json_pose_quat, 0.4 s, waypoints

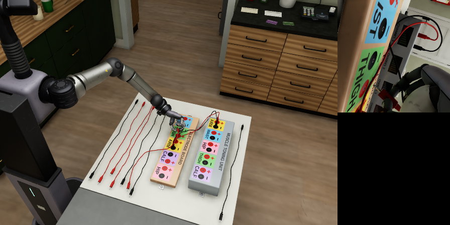R 336 -582 63, -73 -40 -55, 42 -90 10, 2, tips 16 28 91, 15 46 93, 5 38 52, -9 37 47. Base. Camera -641 -885 1185, 67 25 -69, 35 -94 1
{"arm": {"position": [0.336, -0.582, 0.063], "rotation": [0.147, 0.864, 0.165, -0.453], "gripper": 0.002, "thumb": [0.016, 0.028, 0.091], "index": [0.015, 0.046, 0.093], "middle": [0.005, 0.038, 0.052], "ring": [-0.009, 0.037, 0.047]}, "base": [0.000, 0.000, 0.000]}

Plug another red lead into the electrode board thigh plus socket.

{"arm": {"position": [0.333, -0.589, 0.062], "rotation": [0.112, 0.830, 0.213, -0.503], "gripper": 0.000, "thumb": [0.017, 0.036, 0.087], "index": [0.017, 0.038, 0.088]}}
